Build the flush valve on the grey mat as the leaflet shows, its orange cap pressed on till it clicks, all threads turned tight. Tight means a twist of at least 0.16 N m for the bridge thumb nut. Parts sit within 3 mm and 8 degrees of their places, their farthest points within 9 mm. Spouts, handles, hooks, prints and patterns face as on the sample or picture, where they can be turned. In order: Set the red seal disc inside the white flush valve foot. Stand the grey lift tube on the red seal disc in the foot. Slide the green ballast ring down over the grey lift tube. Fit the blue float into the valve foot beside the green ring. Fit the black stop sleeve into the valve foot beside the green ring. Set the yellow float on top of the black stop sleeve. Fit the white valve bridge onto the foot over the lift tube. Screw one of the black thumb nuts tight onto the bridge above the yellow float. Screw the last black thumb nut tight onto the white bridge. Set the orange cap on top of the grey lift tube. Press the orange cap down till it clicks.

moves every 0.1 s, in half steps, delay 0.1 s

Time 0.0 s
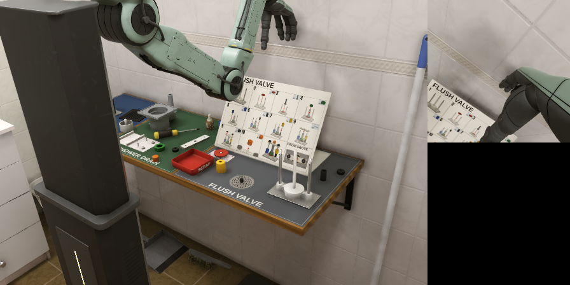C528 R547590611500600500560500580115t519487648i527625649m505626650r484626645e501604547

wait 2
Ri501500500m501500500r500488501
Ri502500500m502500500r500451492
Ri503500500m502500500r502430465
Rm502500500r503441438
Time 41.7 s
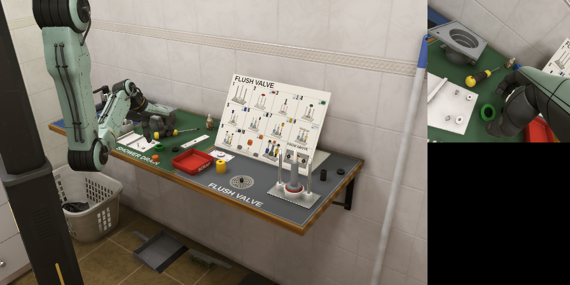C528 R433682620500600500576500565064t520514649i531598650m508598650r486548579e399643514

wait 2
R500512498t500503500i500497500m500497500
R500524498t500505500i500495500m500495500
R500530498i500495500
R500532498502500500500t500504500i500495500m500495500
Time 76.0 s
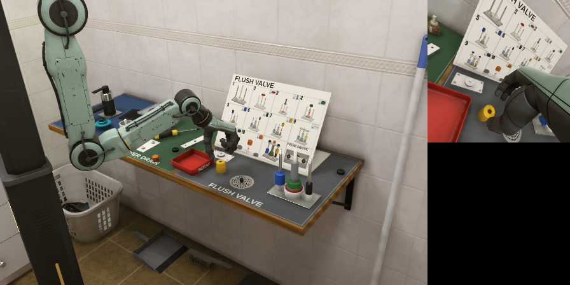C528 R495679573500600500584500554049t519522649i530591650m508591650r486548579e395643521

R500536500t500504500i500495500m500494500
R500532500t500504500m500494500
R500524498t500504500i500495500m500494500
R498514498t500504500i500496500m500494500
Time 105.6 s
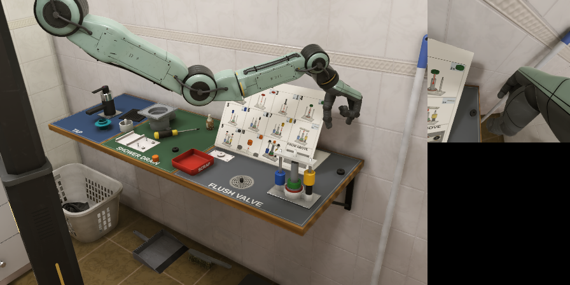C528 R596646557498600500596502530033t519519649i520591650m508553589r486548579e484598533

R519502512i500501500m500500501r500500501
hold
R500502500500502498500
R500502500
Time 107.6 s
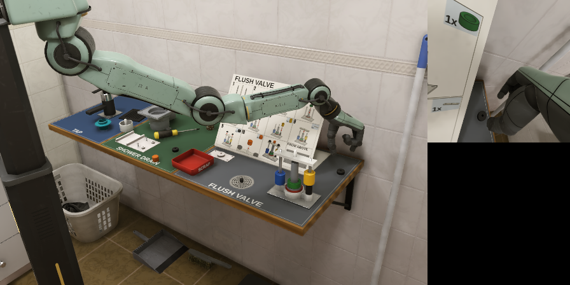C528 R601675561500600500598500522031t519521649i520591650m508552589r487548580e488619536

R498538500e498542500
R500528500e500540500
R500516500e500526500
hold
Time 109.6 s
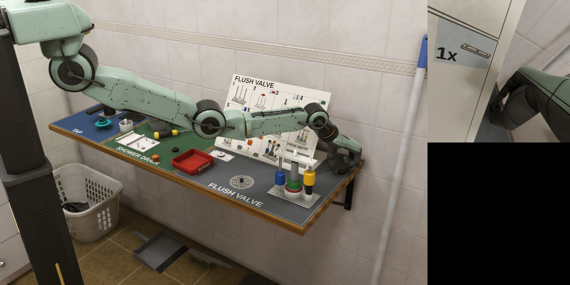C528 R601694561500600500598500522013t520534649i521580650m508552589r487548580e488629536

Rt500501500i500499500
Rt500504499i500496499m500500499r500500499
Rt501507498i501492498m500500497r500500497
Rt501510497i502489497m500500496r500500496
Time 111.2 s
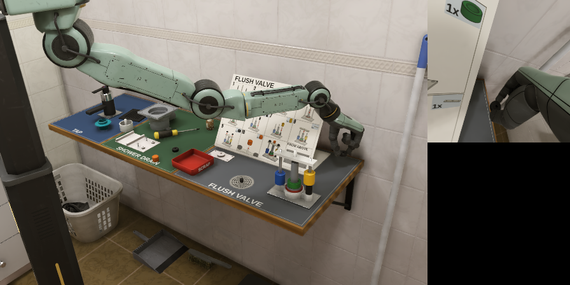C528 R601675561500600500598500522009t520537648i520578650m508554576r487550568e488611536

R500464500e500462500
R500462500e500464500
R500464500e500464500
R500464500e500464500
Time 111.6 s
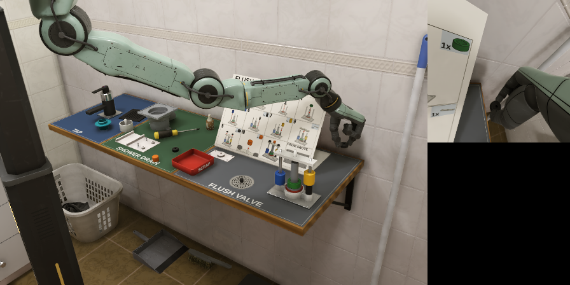C528 R601666561500600500598500522009t520537648i520578650m508554576r487552568e488603536

R500464500e500464500
R500464500e498464500
R500464500e498464500
R500464500e498464500
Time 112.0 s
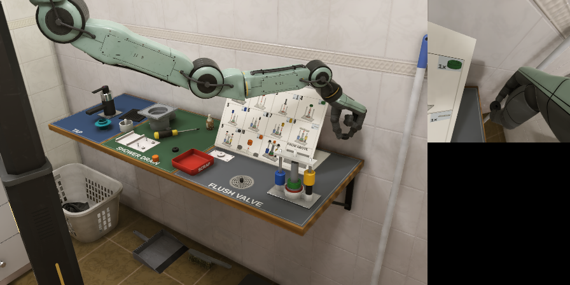C528 R601658561500600500598500522009t520537648i520578650m508554576r487552568e488595536

R500466500e500464500
R500468500e500464500
R500466500e498466500
R500466500e498466500
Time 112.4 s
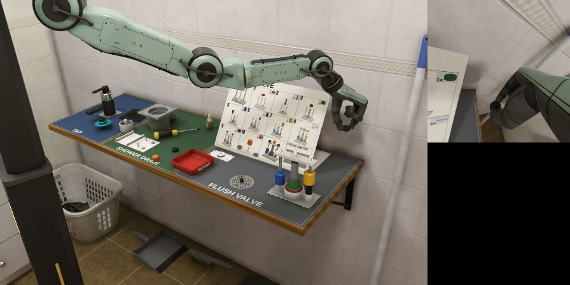C528 R601650561500600500598500522009t520537648i520578650m508554576r487552568e488587536

R498472500e500466500
R498482500e500468500
hold
hold
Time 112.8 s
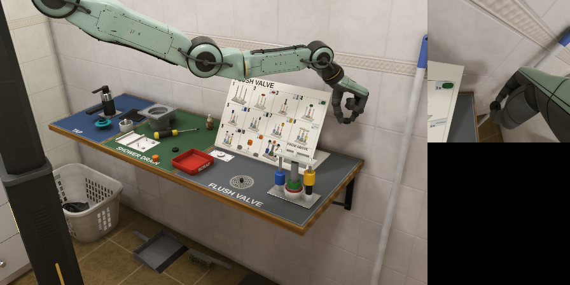C528 R601644561500600500598500522009t520537648i520578650m508554576r487552568e488579536

hold
hold
hold
R495498494500494498500
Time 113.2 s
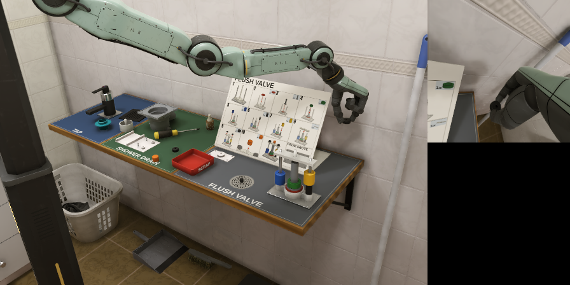C528 R601644561500600500598500522009t520537648i520578650m508554576r487552568e488579536

R489500489500490500500
R480504478500482502500
R471506469500474500500
R464506462500468500500
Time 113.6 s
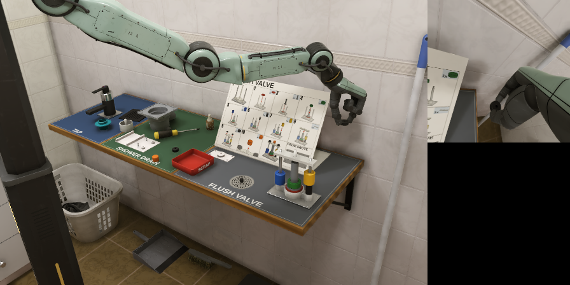C528 R598645557500600499594500533009t520537648i520578650m508554576r487552568e486583534

R461506458502466500500
R461506456502464502500
R459508458500464502500
R462506460500464502500
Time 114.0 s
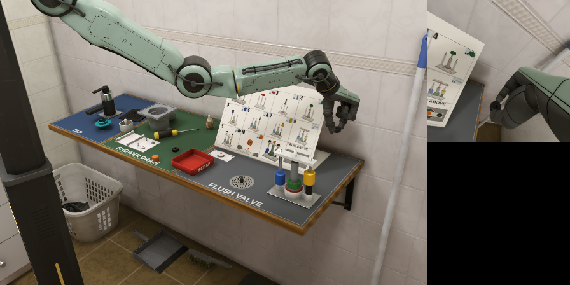C528 R589646548501600500583499556009t520537648i520578650m508554576r487552568e481591526

R461508458500464502500
R463506458500466502500
R461508458500466502500
R459508458500464502500
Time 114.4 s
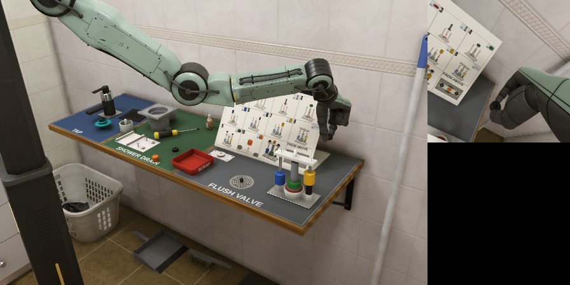C528 R581648539501600500564500577009t520537648i520578650m508554576r487552568e479593519

R459508458500464502500
R461508458500464502500
R462508460500466502500
R464506462500468502500
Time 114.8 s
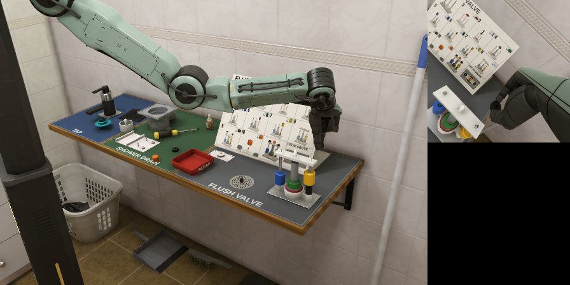C528 R572650530501600500541500591009t520537648i520578650m508554576r487552568e478593512

R468506465500470502500
R477504474500478502500
R486502485498488502500
R493500493498494502500
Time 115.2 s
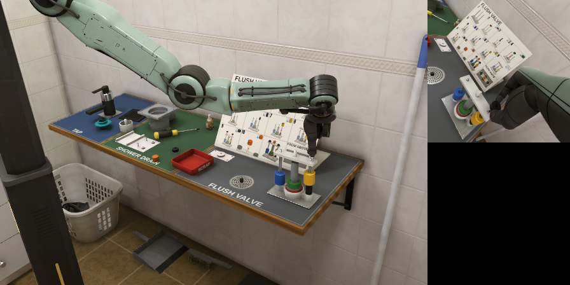C528 R566651523501600500522499597009t520537648i520578650m508554576r487552568e479592508

hold
hold
hold
R500506498
R498510498
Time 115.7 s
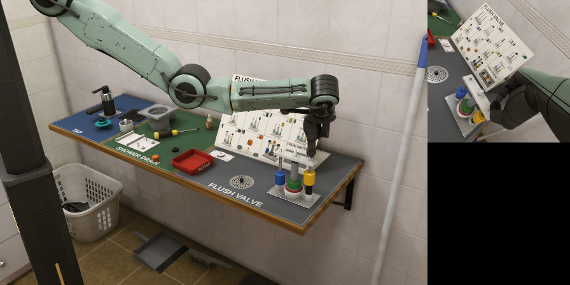C528 R565651522500600500521500598009t520537648i520578650m508554576r487552568e479591508

R498514498
R500514498
R500512498
R500510500
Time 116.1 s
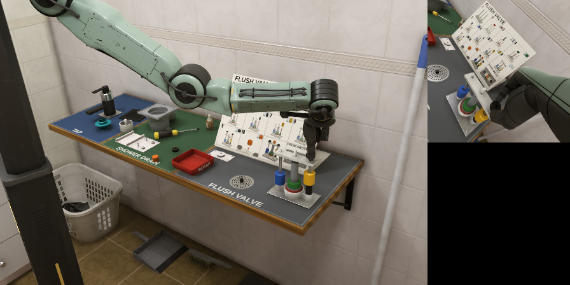C528 R565654522500600500521500598009t520537648i520578650m508554576r487552568e479591507

R498510500
R500508502
hold
hold
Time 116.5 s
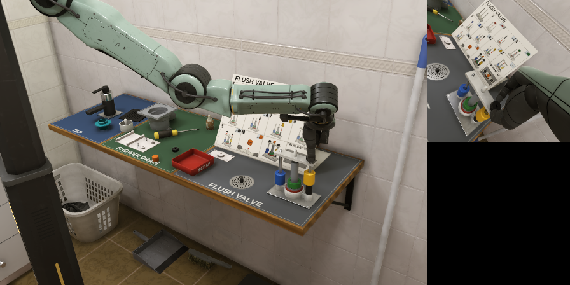C528 R565656522500600500521500598009t519537648i520578650m508554576r487552568e480591507

R498500500t500507498i501492498
R498498498t500502500i500497500
R497498494t500499500i500501500
R497500492
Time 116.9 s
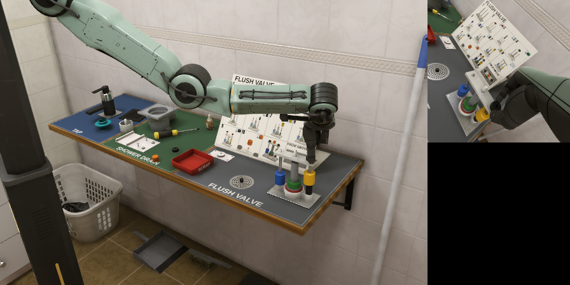C528 R565656522500600500521500598010t519537648i520578650m508554576r487552568e479591507

R497500490t500499500i500500499
R501500488t500498500
R514500482t500496500i500499499
R526500475i500498499
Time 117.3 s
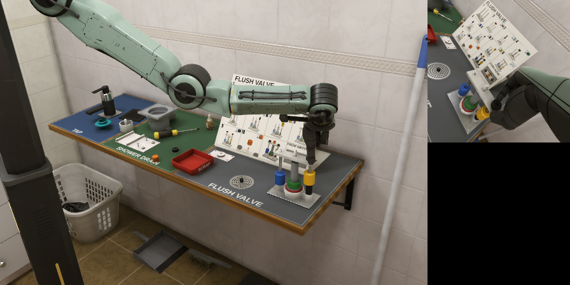C528 R564656520500600500521500598014t519536648i520584650m508554576r487552568e479591506

R521500470
R509500467i501495499
R489498471i501494499
R472498481
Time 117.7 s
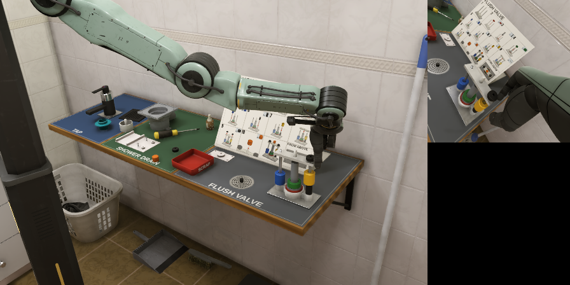C528 R568656515500600500521500598017t519533648i520585650m508554576r487552568e485582503

R461500494500500500500
R455502511
R462500524i499503501
R475500531i499504501
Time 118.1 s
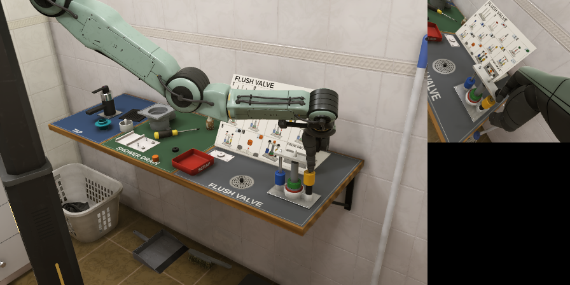C528 R561656512500600500521500598014t519533648i521578648m508554576r487552568e477593503

R495500533i499505502
R513502529t500498500i499503501m500499503r500499503
R528500517m500499506r500498505
R537498504r500498505
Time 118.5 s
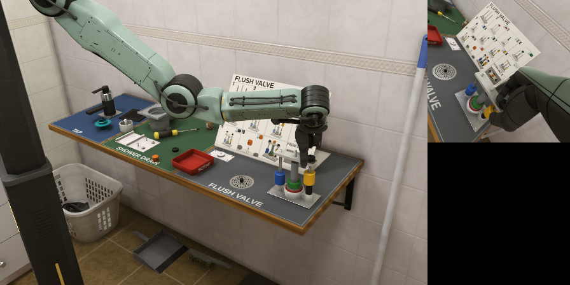C528 R559656519500600500521500598015t519532648i520580650m508553577r487552568e474597506

R543498489i500501500
R540500478i500497499
R525500469
R507498467i500495499
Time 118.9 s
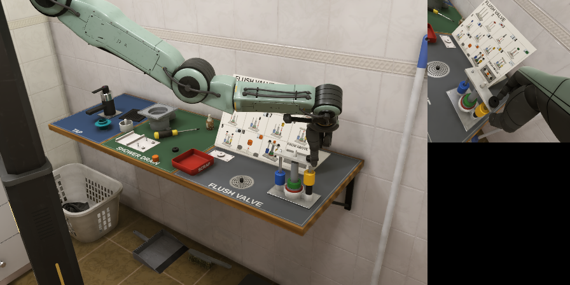C528 R567656518499600500521500598019t519531648i520586650m508553582r487550573e483585505

R487498473
R472498483i501495499
R461502494i500496500
R453504511
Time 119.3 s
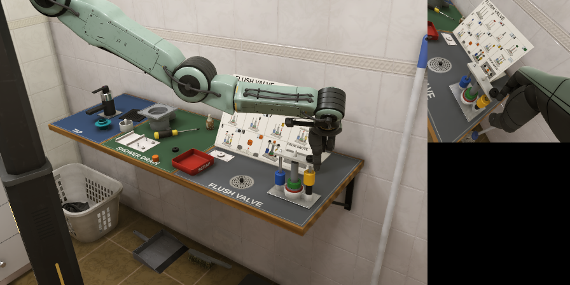C528 R566655512501600500522500598017t519531648i520582649m508553582r487550573e482586502

R460500524
R473500531i499504501
R493502533i499505501
R513502529i499504500m500500501r500500501
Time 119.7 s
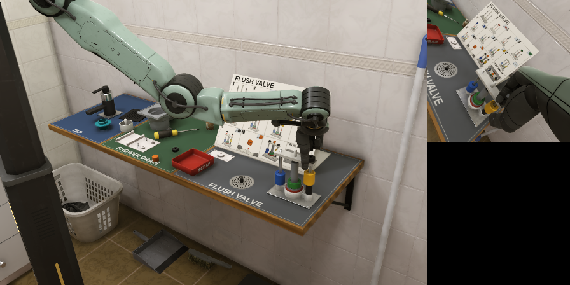C528 R558655516500600500521500598016t519531648i520579650m508553582r487550573e473597505

R528500517t501499500i500501500m500500503r500499503
R537498504i500502500r500499503
R541498490m500500503
R540500478
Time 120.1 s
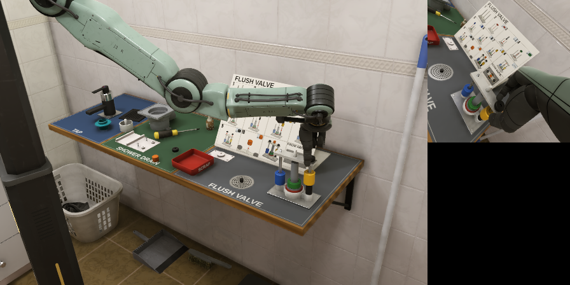C528 R563656520500600500521500598020t519530648i520585650m508553585r487549576e478592506

R525500469i500495499
R506500465
R487500471i500495499
R472498483
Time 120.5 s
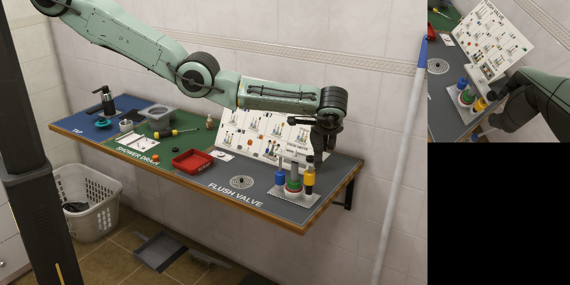C528 R568656514499600500521500598019t520530648i520584650m508552586r487549576e485582503

R461500496i500496500
R455502511
R462500524i499503501
R475500531i499504501
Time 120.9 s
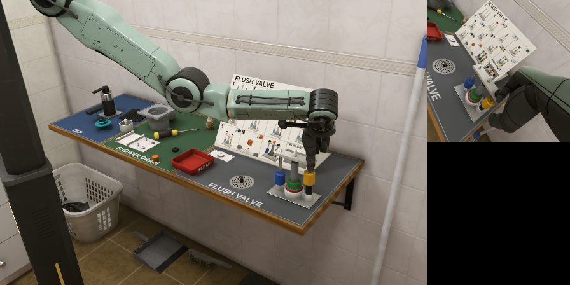C528 R561656512500600500521500598016t520530648i521578649m508552586r487549576e477593503

R495502531i499505501
R513502527m500500501r500500501
R528500517m500500502r500500502
R535498506
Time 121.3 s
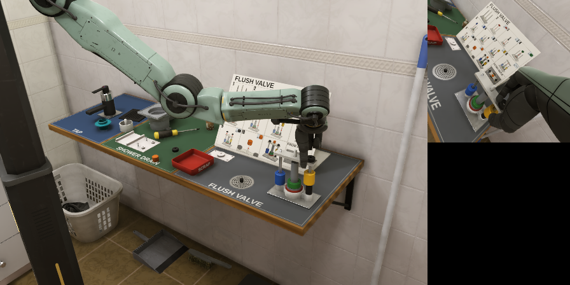C528 R559656519500600500521500598017t520530648i520580650m508553586r487549576e474597506

R526498499i499501499
Ri500498499
Ri500497499
hold
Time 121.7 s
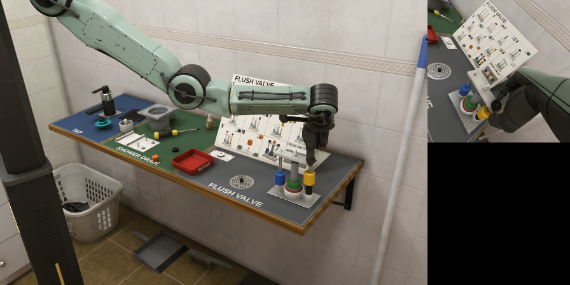C528 R564656520500600500521500598020t520530648i520586650m508553588r487549578e479591506

Ri500495499
R506500495
R519502488i501494499
R528500477i501493499
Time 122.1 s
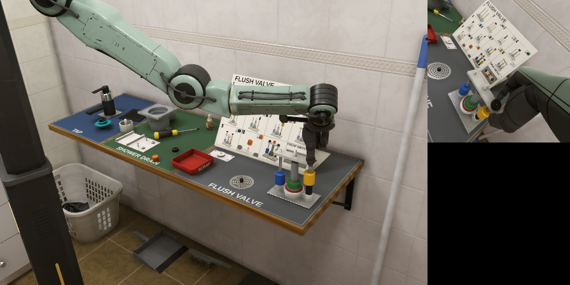C528 R564656520500600500521500598020t520530648i519586650m508553588r487549578e480590506

R521500470
R505500467
R485500473i500495500
R472498483
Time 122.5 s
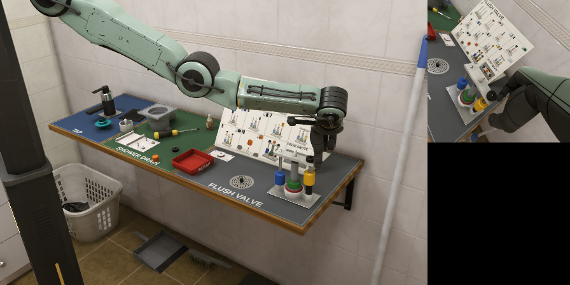C528 R568656514500600500521500598018t520530648i520581649m508553588r487549578e485582503

R463500496i500501500
R462502506i499504500
R479502506i499505501
Ri499505501
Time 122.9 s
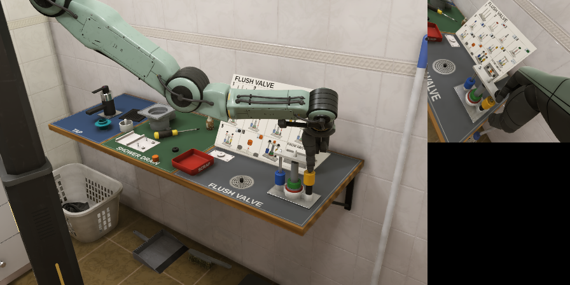C528 R562655512500600500521500598016t520530648i521578649m508553588r487549578e477593503

Ri499505501
Ri499506501
R500502502
R497502506i499507501
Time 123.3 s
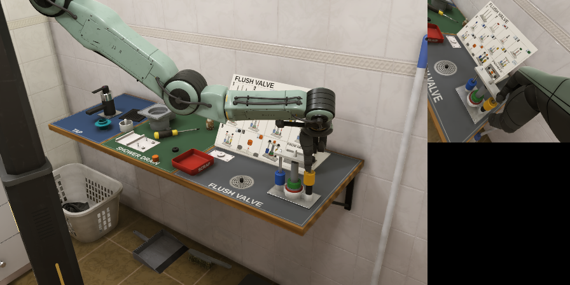C528 R561655513500600500521500598017t520530648i520579650m508553588r487549578e477593503

R495502511
R493502513i499508501
R494502515
R496504517i499510501
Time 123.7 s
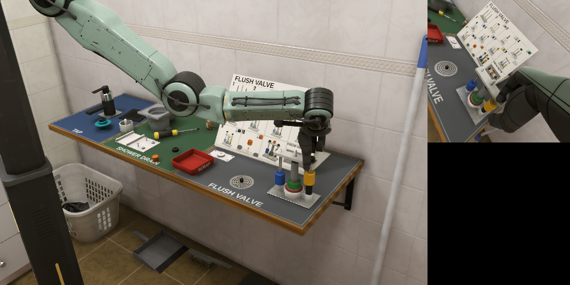C528 R560655513500600500521500598017t520530648i520579649m508553588r487549578e475595504

R500504516i498510501
R504504516i498511501
R507504513
R507502511i498507501
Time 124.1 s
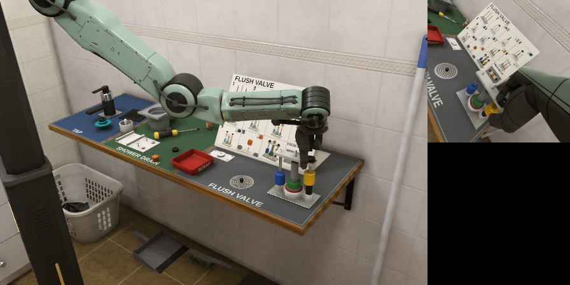C528 R559655516500600500521500598019t520530648i520583650m508553588r487549578e474596505

R509502511i498506501
R511502509
R513502509i498503500
R515502508i498503500
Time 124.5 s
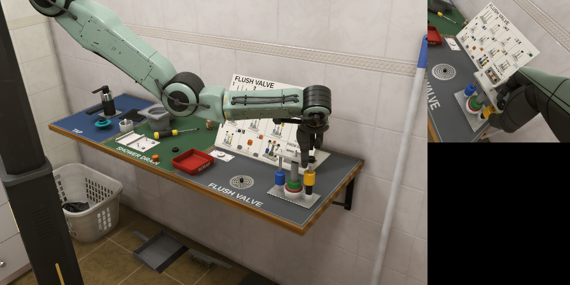C528 R560656518500600500521500598020t520530648i520585650m508553588r487549578e475596506

R517502506i498502500
R514500503
R516500500i499500501
R518500498
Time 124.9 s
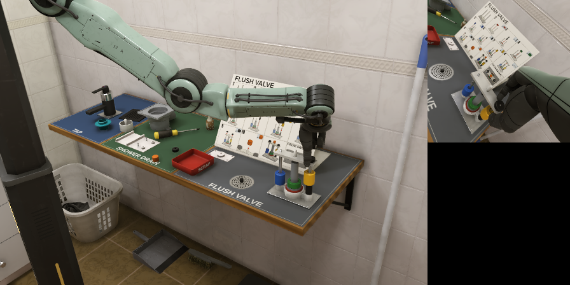C528 R562656520499600500520500598020t520530648i520585650m508553588r487549578e477593506

R520500496i499500500
R520502496i498500500
R519502494i498499499
R521502488i498499500
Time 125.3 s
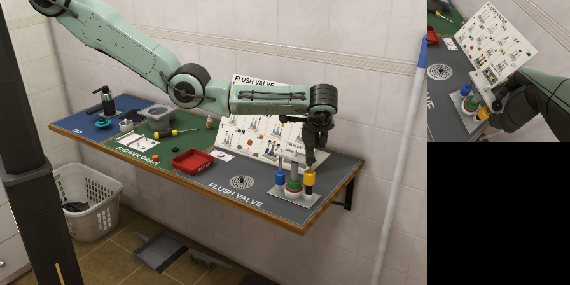C528 R563656520499600501520500598020t520530648i520585651m508553588r487549578e480590506

R517504486
R513502487i499496499
R509500487i500494499
R505500487i500493499
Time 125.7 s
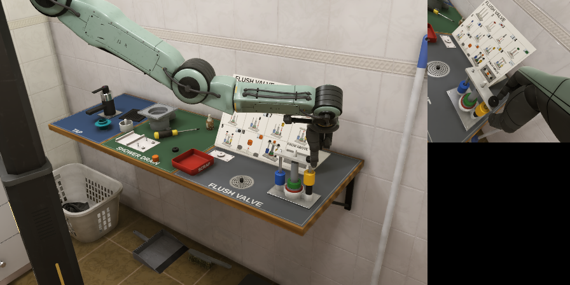C528 R567656518500600500521500598021t520530648i519588651m508553588r487549578e483586505

R503500486i500492499
R500500482i500491498
R500500480i501489498
R500502480i501486497
